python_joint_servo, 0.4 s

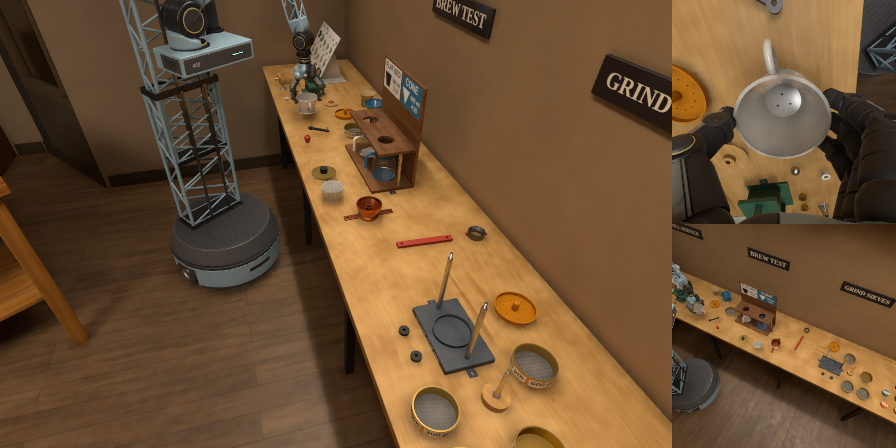R joints -90 52 -19 121 61 17 155, 214 504 914, 0 0 -100, -73 -68 0, 103, tips 0 -67 176, 30 52 178, 0 60 178, -30 51 178. Torso joints 709. Base. Camera 1692 -919 1738, -52 58 -63, 75 67 0
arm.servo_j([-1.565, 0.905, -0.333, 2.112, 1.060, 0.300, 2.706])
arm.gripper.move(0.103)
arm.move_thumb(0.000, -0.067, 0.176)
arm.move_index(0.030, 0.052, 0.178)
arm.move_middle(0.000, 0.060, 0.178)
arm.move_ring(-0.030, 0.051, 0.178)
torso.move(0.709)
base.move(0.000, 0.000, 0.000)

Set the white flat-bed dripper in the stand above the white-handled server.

arm.servo_j([-1.621, 0.858, -0.401, 2.131, 1.012, 0.354, 2.759])
arm.gripper.move(0.088)
arm.move_thumb(0.000, -0.049, 0.176)
arm.move_index(0.030, 0.039, 0.178)
arm.move_middle(0.000, 0.050, 0.178)
arm.move_ring(-0.030, 0.038, 0.177)
